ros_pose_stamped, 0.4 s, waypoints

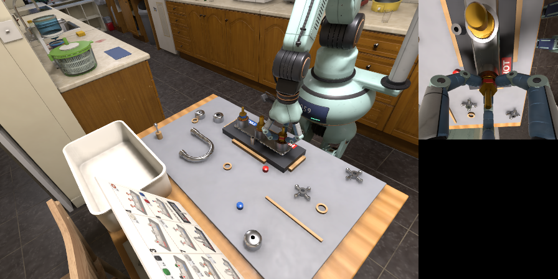R 401 81 952, 0 0 -100, -82 57 0, 28, tips 0 -21 133, 19 11 133, -19 11 132. Base. Camera 896 406 1472, -41 -63 -66, -77 62 -12
pose: {position: {x: 0.4009, y: 0.0815, z: 0.9523}, orientation: {x: -0.461, y: 0.887, z: 0.001, w: 0.002}}
gripper: {position: 0.0275}
thumb: {thumb_x: 0.0000, thumb_y: -0.0212, thumb_z: 0.1327}
index: {index_x: 0.0189, index_y: 0.0109, index_z: 0.1326}
middle: {middle_x: -0.0191, middle_y: 0.0114, middle_z: 0.1322}
base: {forward: 0.0000, left: 0.0000, turn_left: 0.000}

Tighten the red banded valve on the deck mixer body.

pose: {position: {x: 0.4010, y: 0.0817, z: 0.9525}, orientation: {x: -0.461, y: 0.888, z: 0.001, w: 0.002}}
gripper: {position: 0.0067}
thumb: {thumb_x: 0.0000, thumb_y: -0.0145, thumb_z: 0.1292}
index: {index_x: 0.0087, index_y: 0.0052, index_z: 0.1280}
middle: {middle_x: -0.0096, middle_y: 0.0059, middle_z: 0.1278}
base: {forward: -0.0001, left: 0.0000, turn_left: 0.000}
